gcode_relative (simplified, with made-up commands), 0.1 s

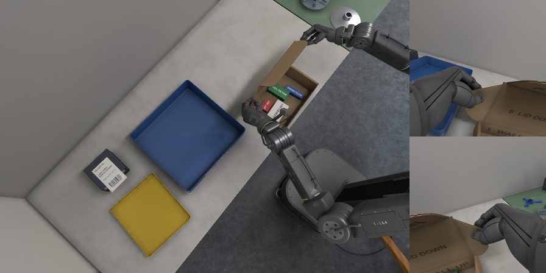R 608 -127 1036, 38 72 -58, 89 -46 0, 0, tips 13 33 104, 17 44 104, 3 44 106, -10 44 103, -23 40 92. L 607 187 1036, 38 -72 -58, -89 -46 0, 0, tips 12 -33 104, 18 -44 105, 3 -45 106, -11 -46 102, -24 -42 91. Base. Camera 493 603 1986, 16 -21 -96, -77 -64 1

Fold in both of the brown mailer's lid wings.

T1 G91 G1 X-4.3 Y5.1 Z-0.3 A-0.2 B0.2 C-4.0 S0.3
T2 G91 G1 X-4.1 Y-4.9 Z0.3 A0.0 B-0.1 C4.1 S0.0
